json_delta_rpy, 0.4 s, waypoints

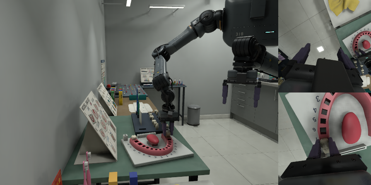R 356 -365 66, 0 0 -100, 62 -78 0, 28. L 462 -33 299, 0 0 -100, 0 -100 0, 94. Base. Camera 1256 -13 467, -85 -50 -18, -51 86 -1

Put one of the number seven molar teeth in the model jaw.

{"right": {"position": {"x": 0.0, "y": 0.2, "z": -11.4}, "rotation": {"roll": -0.1, "pitch": 0.0, "yaw": 0.0}, "grip": 0.44}, "left": {"position": {"x": 0.1, "y": 0.0, "z": 0.1}}}
